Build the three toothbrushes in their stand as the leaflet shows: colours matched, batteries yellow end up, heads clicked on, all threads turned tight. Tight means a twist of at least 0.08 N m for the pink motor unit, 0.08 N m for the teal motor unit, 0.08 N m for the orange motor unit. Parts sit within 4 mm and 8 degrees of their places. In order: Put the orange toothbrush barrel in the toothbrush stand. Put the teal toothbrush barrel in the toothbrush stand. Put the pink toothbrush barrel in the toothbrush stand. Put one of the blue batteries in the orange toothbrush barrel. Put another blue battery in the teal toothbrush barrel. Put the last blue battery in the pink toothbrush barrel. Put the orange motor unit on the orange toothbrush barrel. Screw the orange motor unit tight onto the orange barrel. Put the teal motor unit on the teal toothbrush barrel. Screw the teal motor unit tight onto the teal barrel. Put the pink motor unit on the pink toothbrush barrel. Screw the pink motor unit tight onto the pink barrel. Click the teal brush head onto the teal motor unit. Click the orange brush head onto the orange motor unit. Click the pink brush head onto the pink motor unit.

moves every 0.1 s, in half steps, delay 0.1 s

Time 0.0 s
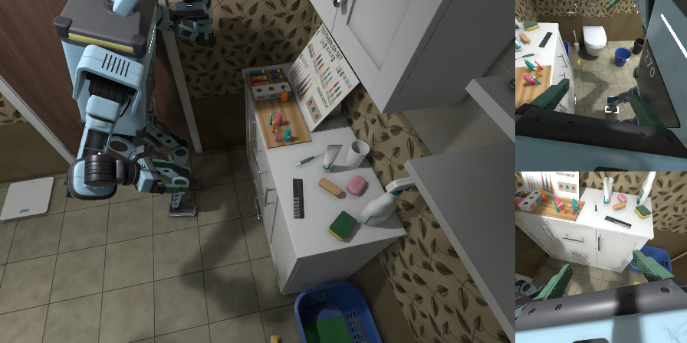C557 R443683363573561531553479418110e357707370 L438662509499561421401509508110e437699584

hold
B501499499
B503496498
B506491496
B509486495
B512482493
B515478491
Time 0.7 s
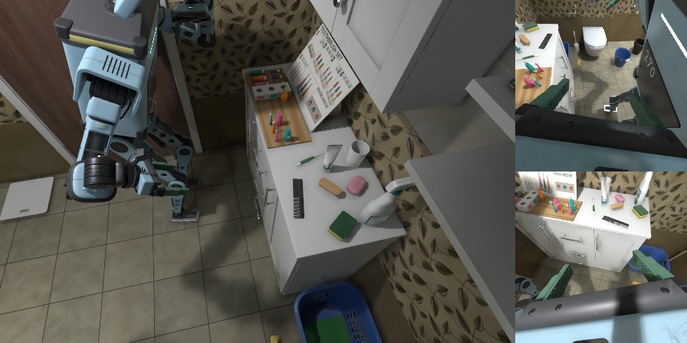C557 R444682360573561530552479417110e358707367 L441662506498561420401509509110e441699580

B517474489
B519471487
B521469486
B523466486
B524464485
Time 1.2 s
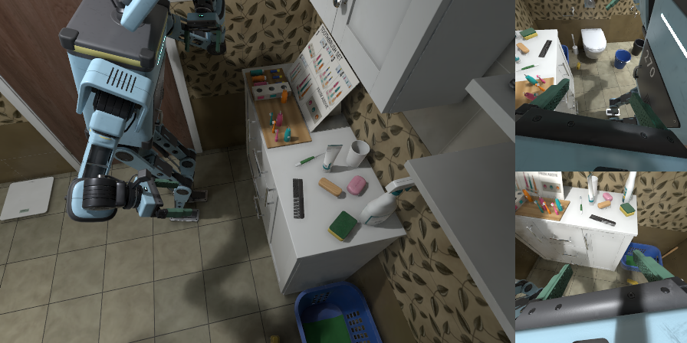C557 R449683343574561527548479415110e364707353 L452662489495561421401509513110e455699564

B525463484
B525463484
B525462484
B525462484
B525463484
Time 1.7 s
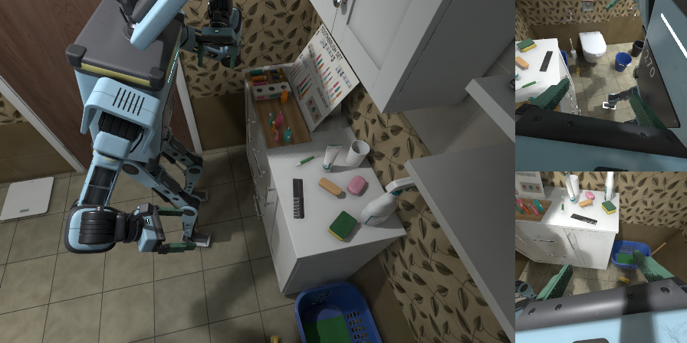C557 R455683319576561523543479412110e370707335 L467662465490561421402509519110e474699539

B524465485
B522467486
B520469487
B519472488
B517476489
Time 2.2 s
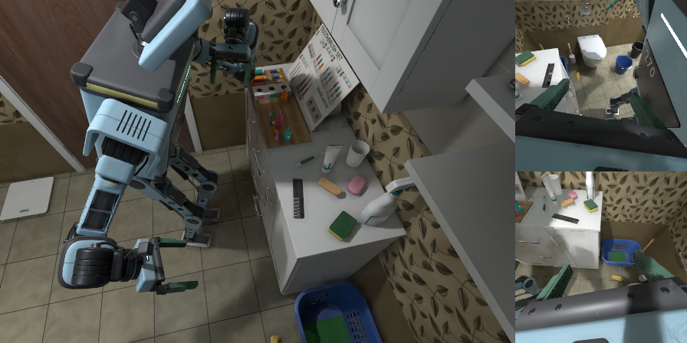C557 R459683297577561519538479410110e375707317 L479662441486561422403509524110e491699515

B514479491
B511483493
B509487495
B506492496
hold
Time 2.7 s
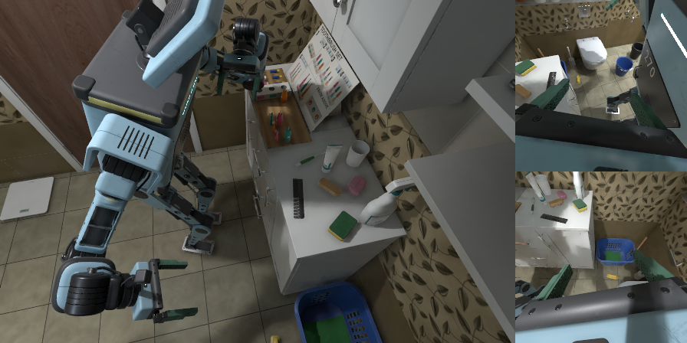C557 R461683283577561516536479409110e378707307 L485662427483561422404509528110e499699501

hold
hold
hold
hold
hold
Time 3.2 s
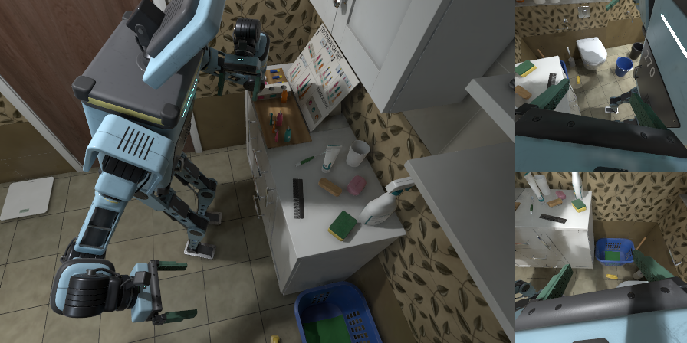C557 R461683283577561516535479409110e378707306 L486662427483561422404509528110e500699500

hold
hold
L519500528509486498460e499472556
L540500560516472498460e492442612
L551502587523460498460e475428636
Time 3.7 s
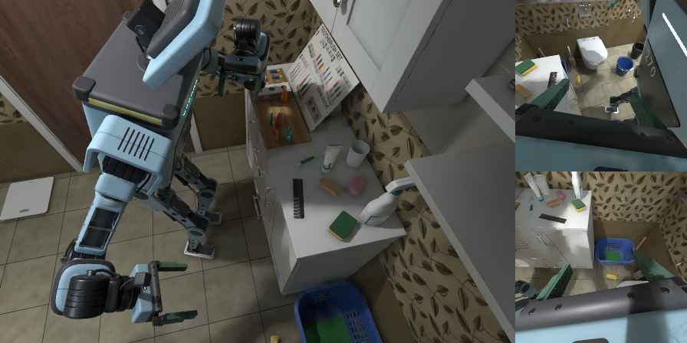C557 R461683283577561516535479409110e378707306 L487662429486563423403508524104e500697505

L554510602527452500460e454424638
L552518609530450503462e435432627
L548528609531448504500e420434616
L540536610530448507500e410436600
L533542610530448510500e399432592
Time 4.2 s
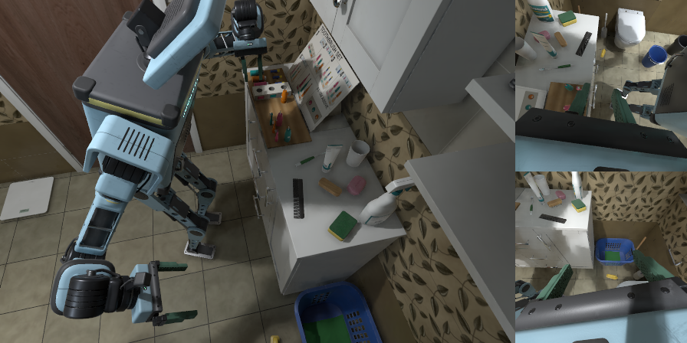C557 R461683283577561516535479409110e378707306 L501666456516580442402506483038e486678540

L528548610530448513500e398432577
L521548607528450514500e414450552
L515544589521458514500e436470531
L510538570517466512500e444460525
L507536562514470512500
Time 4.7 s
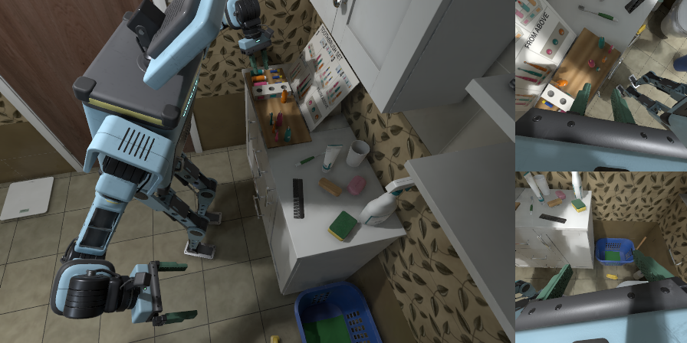C557 R461683283577561516535479409110e378707306 L508678484524593473419504442038e462664557

L506542571516464515500
L506556588517456520500
L506564601518450524500
L502568602516450528500e472536499
L499566598513450528500e466494508
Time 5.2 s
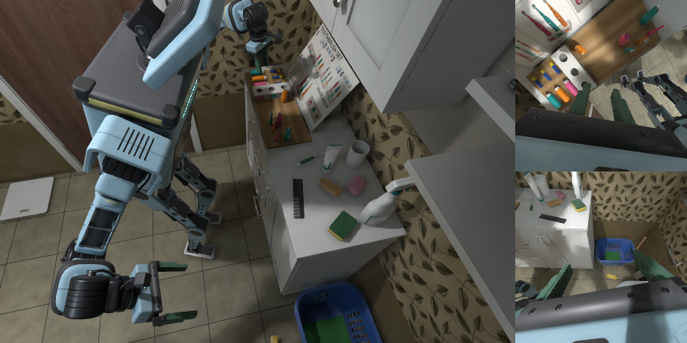C557 R461683283577561516535479409110e378707306 L510691506514599494445503417038e454670558

L498568600512448529500e470464513
L499570601509448531500e483462510
L502568599506448531500
L501568594503448530500
L500568593499450531500
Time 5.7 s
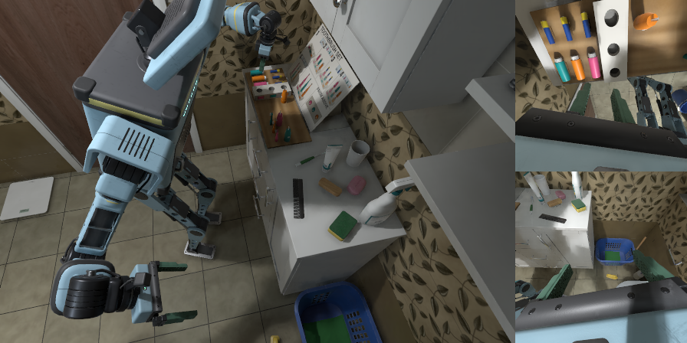C557 R461683283577561516535479409110e378707306 L510710533485599502490501401038e447665561

L499566576496458525500
L499562548499474516500
L501548524500486507500e536426495
L502522509e522456496
L501506502e504490499
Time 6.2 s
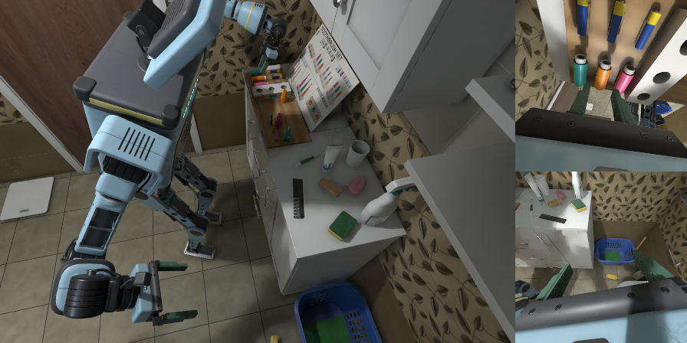C557 R461683283577561516535479409110e378707306 L509727550466594493521500402038e455651560

hold
hold
L506520498
L510542497500500497500
L505544496
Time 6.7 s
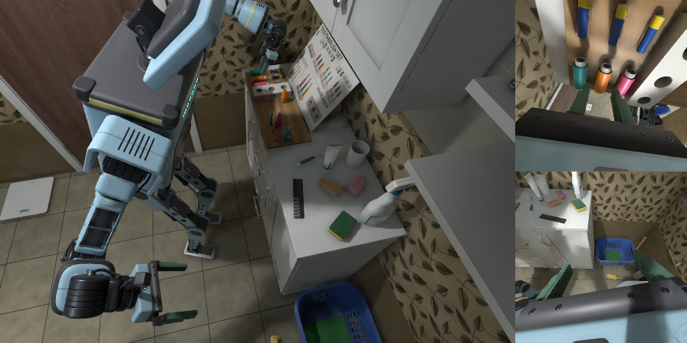C557 R461683283577561516535479409110e378707306 L510729550467594493522500402038e458647559

L498538497
L494534499499500498500
L494530499
L497518500
L500506500500500500462
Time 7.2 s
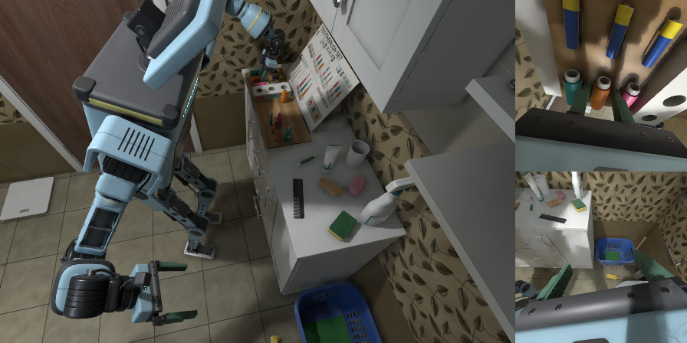C557 R461683283577561516535479409110e378707306 L509739549468594493522500402038e464644557

hold
hold
hold
L500494497
L509468498500502497500
